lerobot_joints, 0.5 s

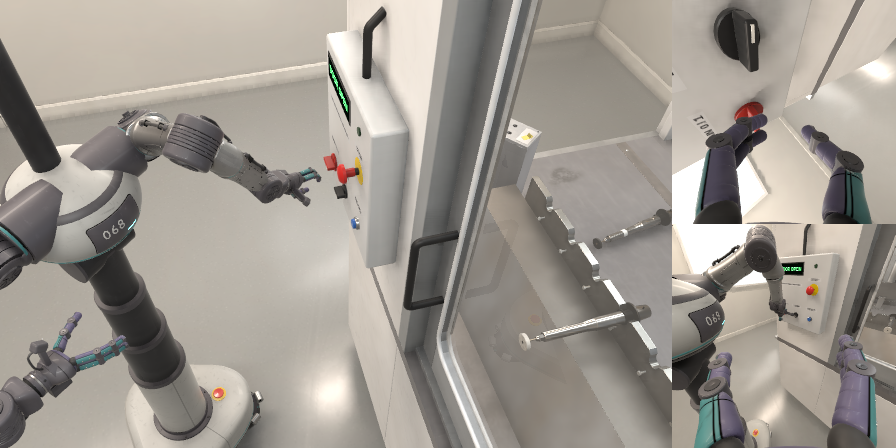R joints 152 78 25 107 5 -67 -8, 286 -189 1287, 1 99 -11, 100 0 7, 83, tips 0 -50 96, 8 49 97, -8 49 97. L joints 123 -16 -29 124 70 20 -9, 286 386 1103, 13 79 -60, -40 -52 -76, 28, tips 0 20 96, 8 -19 97, -8 -19 97. Torso joints 500. Camera 832 -378 2036, -35 56 -75, 86 52 -2
{"right_j1.pos": 152.2, "right_j2.pos": 77.6, "right_j3.pos": 25.1, "right_j4.pos": 106.6, "right_j5.pos": 5.3, "right_j6.pos": -67.4, "right_j7.pos": -8.4, "right_grip.pos": 100, "right_thumb_x.pos": 0.0, "right_thumb_y.pos": -49.8, "right_thumb_z.pos": 96.1, "right_index_x.pos": 7.6, "right_index_y.pos": 49.0, "right_index_z.pos": 96.9, "right_middle_x.pos": -7.6, "right_middle_y.pos": 49.0, "right_middle_z.pos": 96.9, "left_j1.pos": 123.4, "left_j2.pos": -15.7, "left_j3.pos": -29.1, "left_j4.pos": 124.0, "left_j5.pos": 69.8, "left_j6.pos": 20.4, "left_j7.pos": -9.1, "left_grip.pos": 33, "left_thumb_x.pos": 0.0, "left_thumb_y.pos": 20.2, "left_thumb_z.pos": 96.3, "left_index_x.pos": 7.6, "left_index_y.pos": -18.9, "left_index_z.pos": 96.9, "left_middle_x.pos": -7.6, "left_middle_y.pos": -18.9, "left_middle_z.pos": 96.9, "t1.pos": 499.5}

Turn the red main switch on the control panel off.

{"right_j1.pos": 154.4, "right_j2.pos": 80.7, "right_j3.pos": 23.9, "right_j4.pos": 106.4, "right_j5.pos": 2.6, "right_j6.pos": -69.2, "right_j7.pos": -6.1, "right_grip.pos": 100, "right_thumb_x.pos": 0.0, "right_thumb_y.pos": -49.8, "right_thumb_z.pos": 96.1, "right_index_x.pos": 7.6, "right_index_y.pos": 49.0, "right_index_z.pos": 96.9, "right_middle_x.pos": -7.6, "right_middle_y.pos": 49.0, "right_middle_z.pos": 96.9, "left_j1.pos": 114.8, "left_j2.pos": -6.3, "left_j3.pos": -24.1, "left_j4.pos": 133.0, "left_j5.pos": 43.5, "left_j6.pos": 60.4, "left_j7.pos": 22.9, "left_grip.pos": 34, "left_thumb_x.pos": 0.0, "left_thumb_y.pos": 20.4, "left_thumb_z.pos": 96.3, "left_index_x.pos": 7.6, "left_index_y.pos": -18.6, "left_index_z.pos": 96.9, "left_middle_x.pos": -7.6, "left_middle_y.pos": -18.6, "left_middle_z.pos": 96.9, "t1.pos": 499.4}
